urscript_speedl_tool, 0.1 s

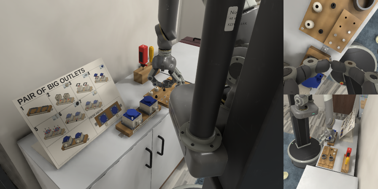R 101 556 849, 0 100 0, 98 0 -19, 1, tips 0 -14 158, 30 105 171, 0 10 160, -30 106 171. Base. Camera 674, 0 58 81, 100 1 0

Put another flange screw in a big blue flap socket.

speedl(in_tool([-0.253, -0.105, -0.024, 0.00, 0.00, 0.00]), a=5)
rq_move(255)
set_thumb([0.000, 0.000, 0.000])
set_index([0.000, 0.000, 0.000])
set_middle([0.000, 0.000, 0.000])
set_ring([0.000, -0.011, 0.007])
set_base([0.000, 0.000, 0.00])
